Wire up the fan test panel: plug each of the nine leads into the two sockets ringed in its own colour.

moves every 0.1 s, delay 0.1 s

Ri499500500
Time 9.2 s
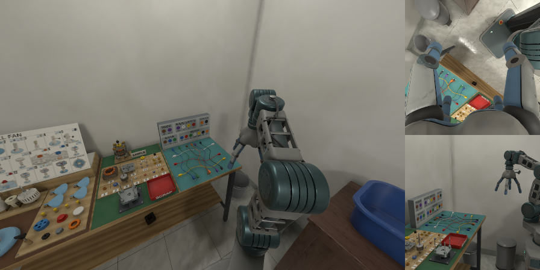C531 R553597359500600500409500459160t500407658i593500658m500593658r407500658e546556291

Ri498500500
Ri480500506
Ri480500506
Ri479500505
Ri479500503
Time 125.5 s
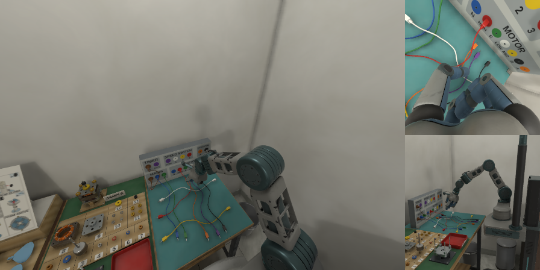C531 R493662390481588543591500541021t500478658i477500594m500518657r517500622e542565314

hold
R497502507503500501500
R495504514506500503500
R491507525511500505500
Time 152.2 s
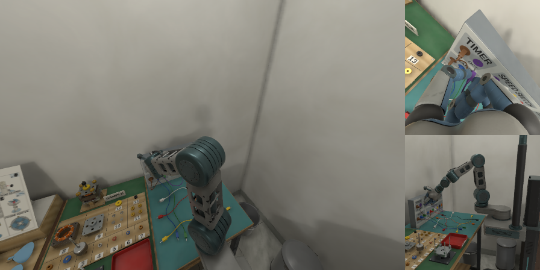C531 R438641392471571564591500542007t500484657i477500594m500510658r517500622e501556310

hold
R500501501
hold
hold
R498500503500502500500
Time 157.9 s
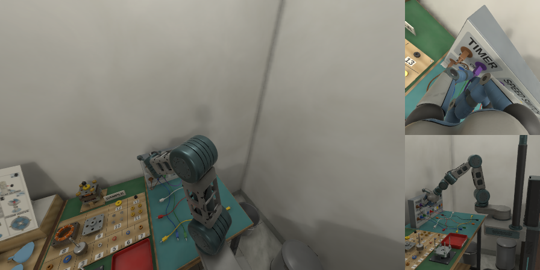C531 R436645394470571564590500543000t500489658i477500594m500508657r517500622e497557313

R495499512t500508497m500494495
R494500512t500510496m500492494
R493499513t500512495m500487492
R494499514t500512494m500484491
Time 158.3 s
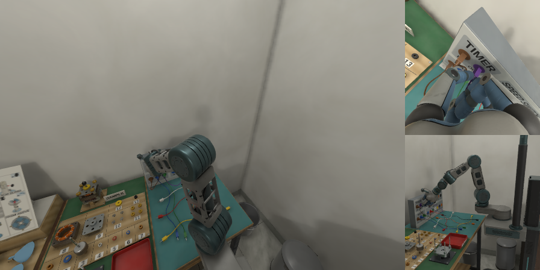C531 R434645397470571564590499543001t500491657i477500594m500511656r517500622e496557315

R495499513501500501500t500512494m500486493
hold
hold
Rt500488501m500508500
Rt500489499
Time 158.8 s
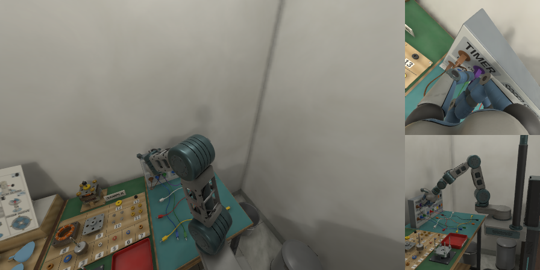C531 R434645397470572563590500543000t500493657i477500594m500512657r517500622e495557316

Rt500489499m500508500
Rt500488499m500507500
Rt500491501m500502501
Rt500497502m500499501
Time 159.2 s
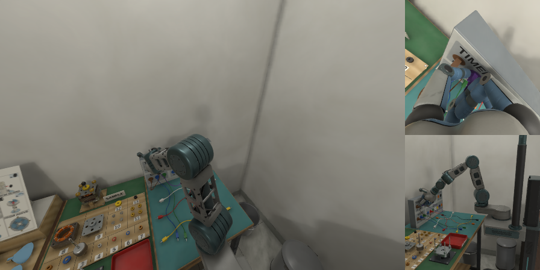C531 R433644399470571564590500543021t500480656i477500594m500520656r517500622e495558316

Rt500503502m500497501
Rt500506502
Rt500507501m500498500
Rt500506500
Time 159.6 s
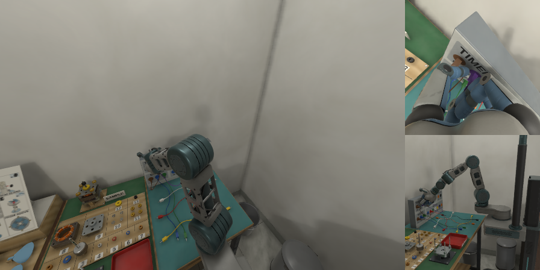C531 R433644399470571564590500543022t500478658i477500594m500519657r517500622e495558316

Rt500503499
Rt500498497
Rt500494497
R501498499t500495499
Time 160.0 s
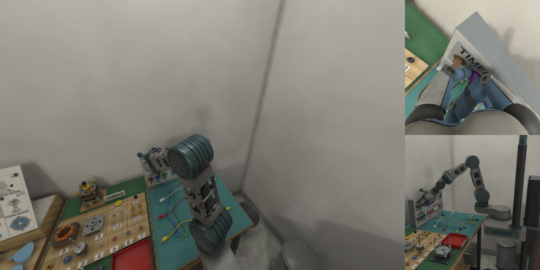C531 R433644399470571564590500543016t500483657i477500594m500518657r517500622e495558316

R501495498t500497501
R503490496499501500500t500499502
R506485494498502499500
R512483494496506498500
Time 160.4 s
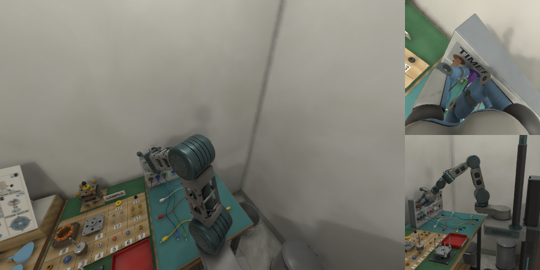C531 R434642398470571564591500542021t500478657i477500594m500518657r517500622e496557315

R519485496493510497500
R526489498490516497500
R532493500488521497500
R537497501488524497500
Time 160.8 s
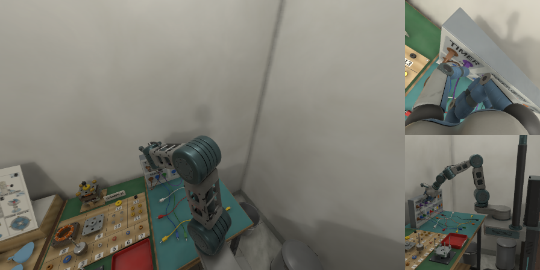C531 R442636396481577560596500530021t500478658i477500594m500518657r517500622e499556311

R540500502490526498500
R543501503493528499500
R545502503496529500500
R545505503498529500500
